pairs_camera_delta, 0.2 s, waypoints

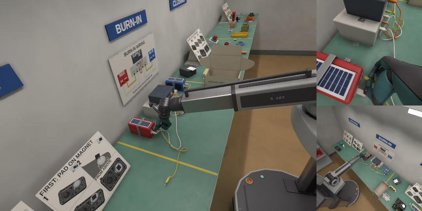R -7 151 1078, -45 83 34, 52 -6 85, 0, tips 17 38 104, 19 56 103, 7 32 70, -8 29 64, -18 31 56. Base. Camera 785, -15 -80 -58

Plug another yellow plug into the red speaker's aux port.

position x=-1 y=-1 z=+1 rotation rx=-0.1 ry=-0.1 rz=+0.2 thumb thumb_x=+3 thumb_y=+15 thumb_z=-10 index index_x=+3 index_y=-12 index_z=-9 middle middle_x=+0 middle_y=+0 middle_z=+0 ring ring_x=+0 ring_y=+0 ring_z=-1 little little_x=+1 little_y=+0 little_z=+0 | base forward=+0 left=+0 turn_left=+0.0
